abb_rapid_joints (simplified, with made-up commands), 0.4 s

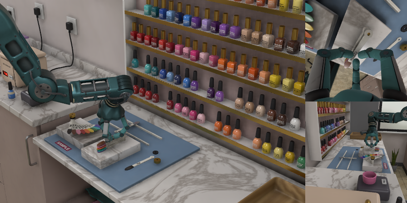R joints 38 18 72 37 -108 68, 402 -176 881, -1 1 -100, -18 -98 0, 13, tips 0 -16 137, 12 7 137, -13 7 136. Torso joints 826. Base. Camera -672 -1148 1709, 73 53 -43, 59 -81 -1
MoveAbsJ [38.3,17.6,72.5,36.6,-108.4,68.3], v10, fine, tool0;
g_MoveTo 13.1;
Set_thumb [0.0,-16.2,137.2];
Set_index [11.9,6.9,136.8];
Set_middle [-12.6,7.3,135.9];
Set_torso [825.7];
Set_base [0.0,0.0,0.0];

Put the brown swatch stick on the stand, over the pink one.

MoveAbsJ [37.9,19.2,68.2,35.9,-107.5,68.2], v50, fine, tool0;
g_MoveTo 12.0;
Set_thumb [0.0,-16.0,137.1];
Set_index [12.1,6.0,136.9];
Set_middle [-12.1,7.2,135.6];
